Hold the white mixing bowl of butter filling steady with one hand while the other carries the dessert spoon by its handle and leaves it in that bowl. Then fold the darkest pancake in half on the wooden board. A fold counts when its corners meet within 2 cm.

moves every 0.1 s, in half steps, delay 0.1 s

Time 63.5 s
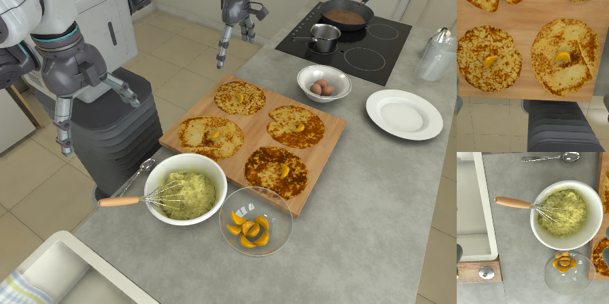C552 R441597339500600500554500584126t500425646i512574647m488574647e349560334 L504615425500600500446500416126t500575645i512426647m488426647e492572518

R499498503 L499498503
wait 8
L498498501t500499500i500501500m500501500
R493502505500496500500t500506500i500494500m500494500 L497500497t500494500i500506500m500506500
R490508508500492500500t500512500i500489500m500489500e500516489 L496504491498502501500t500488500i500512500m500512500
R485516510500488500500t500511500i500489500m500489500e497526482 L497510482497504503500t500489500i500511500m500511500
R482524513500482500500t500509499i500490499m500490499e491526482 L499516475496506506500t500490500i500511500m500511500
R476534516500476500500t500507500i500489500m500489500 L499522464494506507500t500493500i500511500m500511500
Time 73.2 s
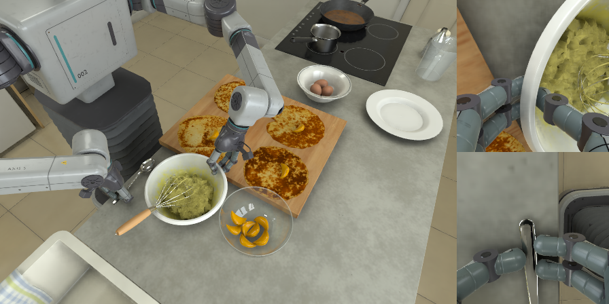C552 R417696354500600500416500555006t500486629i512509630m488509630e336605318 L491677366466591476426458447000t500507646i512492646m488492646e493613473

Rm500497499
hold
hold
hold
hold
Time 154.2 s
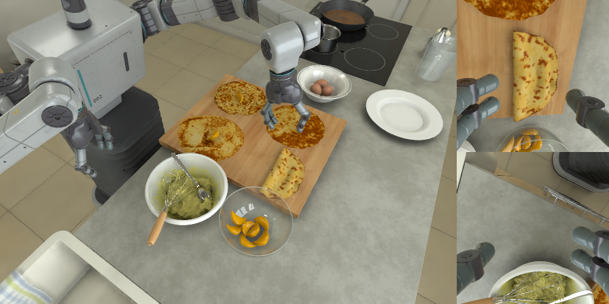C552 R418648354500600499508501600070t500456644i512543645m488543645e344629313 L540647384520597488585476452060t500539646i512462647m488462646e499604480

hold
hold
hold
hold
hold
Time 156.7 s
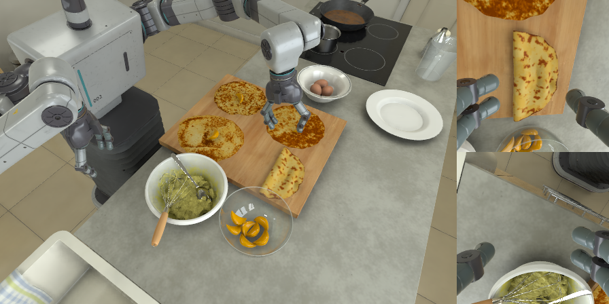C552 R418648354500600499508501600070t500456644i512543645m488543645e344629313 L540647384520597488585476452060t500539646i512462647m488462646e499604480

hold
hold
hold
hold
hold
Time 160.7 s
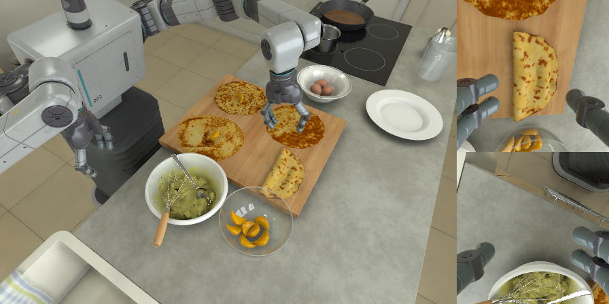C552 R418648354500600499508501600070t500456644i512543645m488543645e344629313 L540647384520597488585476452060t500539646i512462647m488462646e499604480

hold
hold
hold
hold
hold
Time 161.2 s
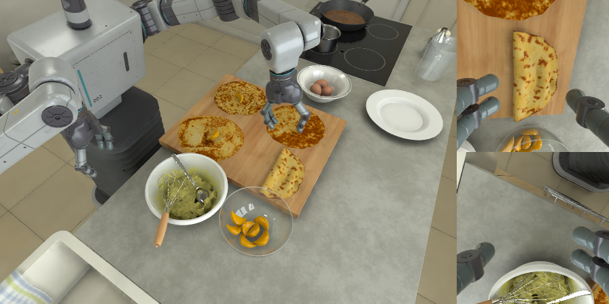C552 R418648354500600499508501600070t500456644i512543645m488543645e344629313 L540647384520597488585476452060t500539646i512462647m488462646e499604480

hold
hold
hold
hold
hold
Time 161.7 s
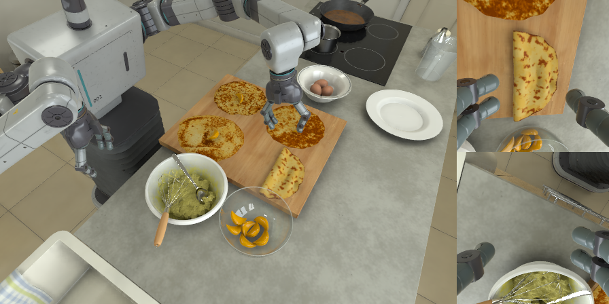C552 R418648354500600499508501600070t500456644i512543645m488543645e344629313 L540647384520597488585476452060t500539646i512462647m488462646e499604480

hold
hold
hold
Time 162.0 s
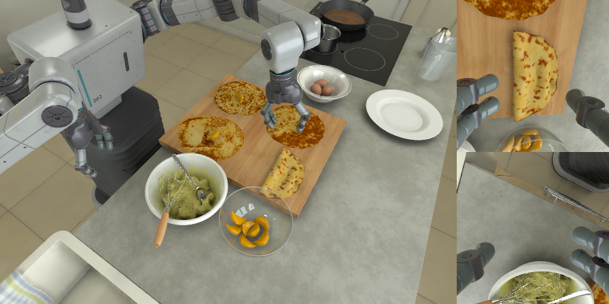C552 R418648354500600499508501600070t500456644i512543645m488543645e344629313 L540647384520597488585476452060t500539646i512462647m488462646e499604480

hold
hold
hold
hold
hold
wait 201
done
